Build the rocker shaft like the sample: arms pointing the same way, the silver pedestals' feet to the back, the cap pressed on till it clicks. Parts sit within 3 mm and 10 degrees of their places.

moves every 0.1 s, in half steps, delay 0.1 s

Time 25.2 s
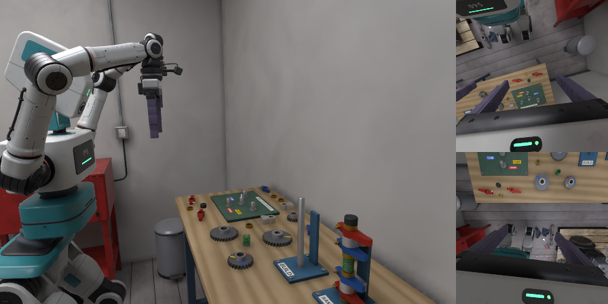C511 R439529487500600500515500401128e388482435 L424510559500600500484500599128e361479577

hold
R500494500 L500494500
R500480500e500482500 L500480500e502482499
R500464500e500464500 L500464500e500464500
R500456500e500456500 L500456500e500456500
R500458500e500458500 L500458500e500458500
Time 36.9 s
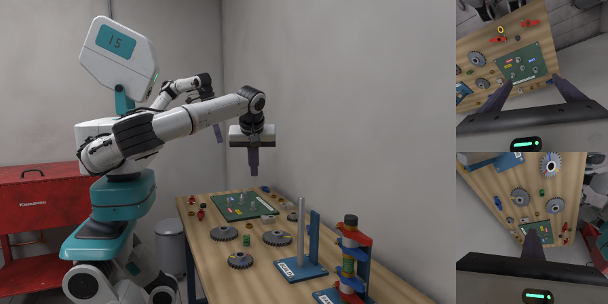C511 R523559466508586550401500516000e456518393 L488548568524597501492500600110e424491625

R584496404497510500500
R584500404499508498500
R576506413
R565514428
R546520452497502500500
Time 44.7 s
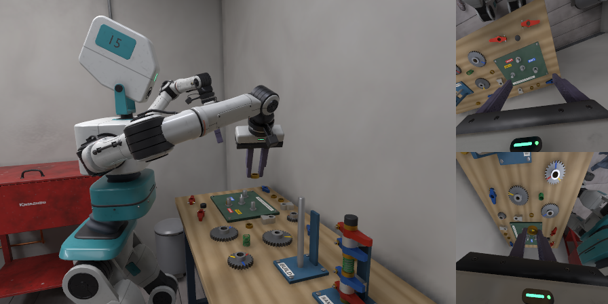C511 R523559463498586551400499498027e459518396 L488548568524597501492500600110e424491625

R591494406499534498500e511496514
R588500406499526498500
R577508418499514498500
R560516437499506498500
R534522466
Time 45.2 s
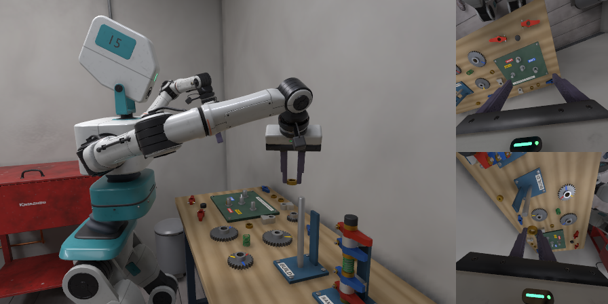C511 R546558438510586550402499522027e467519405 L488548568524597501492500600110e424491625

R512524490
R503516500
hold
hold
hold
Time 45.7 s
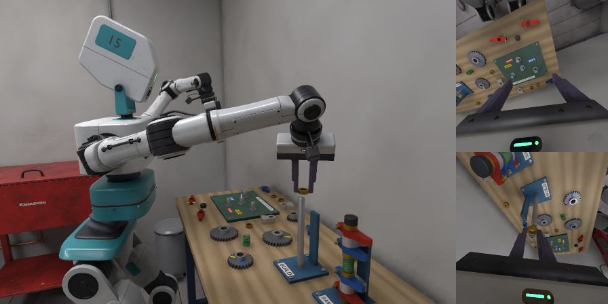C511 R549562436511586549403500522027e468520405 L488548568524597501492500600110e424491625

hold
R497510503498500501500
R494518502
R497522500
R499520498
hold
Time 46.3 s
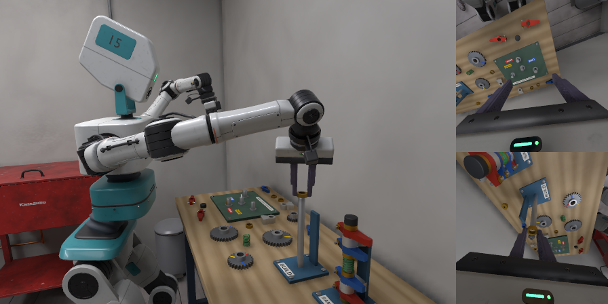C511 R548566436511587548403500522027e467522403 L488548568524597501492500600110e424491625

R500504500
hold
hold
R500516500
R500536500
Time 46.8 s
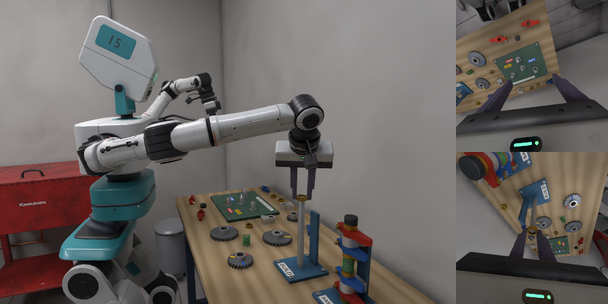C511 R548568436511587548403500522027e467522403 L488548568524597501492500600110e424491625

R500564500
R500588500
R500600500
R500600500
R500600500e499534496
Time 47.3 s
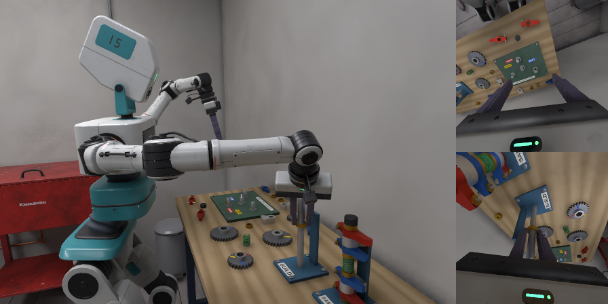C511 R548591436510587549402499522027e466533399 L488548568524597501492500600110e424491625

R500598500
R500592500
R500582500
R500560500
R500536500500500500513
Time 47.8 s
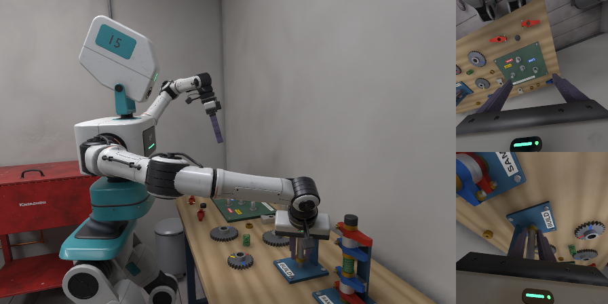C511 R548615436510587549402499522027e467542401 L488548568524597501492500600110e424491625

R500514500
hold
hold
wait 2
R500500500
hold
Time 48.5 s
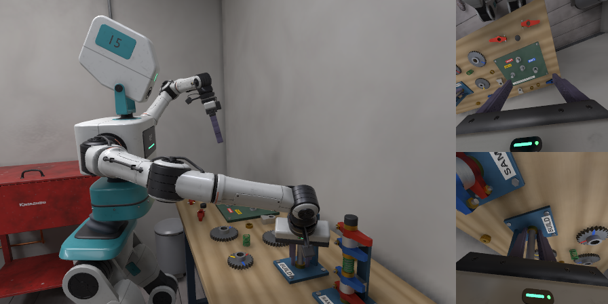C511 R548617436510587549402499522036e467543401 L488548568524597501492500600110e424491625

R500498500
R500482500
R499462496
R494450471
R485446445
